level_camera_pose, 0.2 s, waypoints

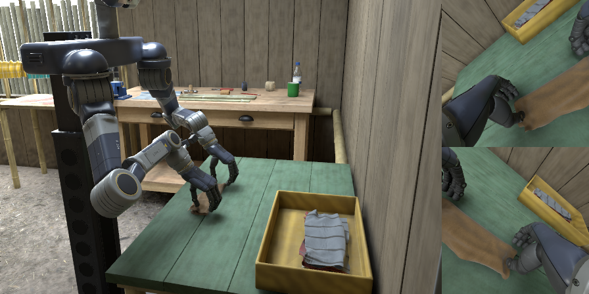R -65 548 1112, -3 100 9, 98 5 -20, 35, tips 15 22 124, 21 72 125, 4 72 125, -12 73 122, -28 75 109. L -9 548 1301, -7 100 -5, -95 -5 31, 36, tips 15 -21 125, 21 -72 125, 4 -72 125, -13 -73 122, -28 -75 109. Base. Camera 580, -1 30 95, 100 2 0
R484637528497600509598505480035t500500500i500500500m500500500r500500500l500500500 L498637575493600495405495531036t500500500i500500500m500500500r500500500l500500500 B500500500

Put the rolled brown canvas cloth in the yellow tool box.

R484640528497600509598504480035 L498640575493600495405495531036t500501499i500501500
